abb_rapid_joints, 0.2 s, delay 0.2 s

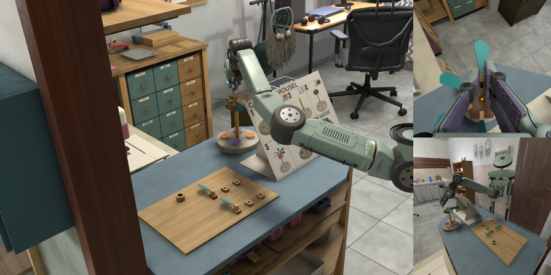R joints -2 103 68 58 87 76 3, 849 -413 251, 30 -56 -77, -88 -47 0, 7. Torso joints 612. Base. Camera 397 1174 883, 31 -83 -46, -95 -31 -7
MoveAbsJ [-2.4,103.3,68.0,57.9,87.2,76.2,3.4], vmax, fine, tool0;
g_MoveTo 6.8;
Set_torso [611.9];
Set_base [0.0,0.0,0.0];

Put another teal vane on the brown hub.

MoveAbsJ [-2.7,102.7,68.2,58.5,87.2,75.8,3.5], vmax, fine, tool0;
g_MoveTo 0.0;
Set_base [0.2,0.0,0.0];
